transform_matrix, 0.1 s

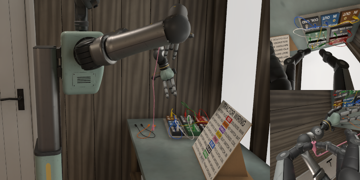R 518 79 557, 15 88 -46, -19 -43 -88, 5, tips 0 -14 129, 23 81 143, 0 9 131, -23 81 143. L 594 199 272, 38 -3 -93, 43 89 15, 21, tips 0 20 145, 23 -103 129, 0 -18 147, -23 -101 131. Base. Camera -43 -1404 606, 24 95 -19, 97 -24 1
right matrix: 0.971 -0.188 0.149 0.518 -0.218 -0.432 0.875 0.079 -0.100 -0.882 -0.460 0.557; gripper: 0.005; thumb: 0.000 -0.014 0.129; index: 0.023 0.081 0.143; middle: 0.000 0.009 0.131; ring: -0.023 0.081 0.143
left matrix: -0.821 0.429 0.376 0.594 0.454 0.891 -0.025 0.199 -0.346 0.150 -0.926 0.272; gripper: 0.021; thumb: 0.000 0.020 0.145; index: 0.023 -0.103 0.129; middle: 0.000 -0.018 0.147; ring: -0.023 -0.101 0.131
base: 0.000 0.000 0.000

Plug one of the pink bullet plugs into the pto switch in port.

right matrix: 0.971 -0.188 0.149 0.517 -0.218 -0.432 0.875 0.079 -0.100 -0.882 -0.460 0.557; gripper: 0.000; thumb: 0.000 -0.011 0.127; index: 0.023 0.081 0.144; middle: 0.000 0.003 0.127
left matrix: -0.821 0.429 0.377 0.594 0.454 0.891 -0.025 0.199 -0.346 0.151 -0.926 0.272; thumb: 0.000 0.021 0.145; index: 0.023 -0.104 0.128; middle: 0.000 -0.019 0.147; ring: -0.023 -0.103 0.128
base: 0.002 0.010 -0.109
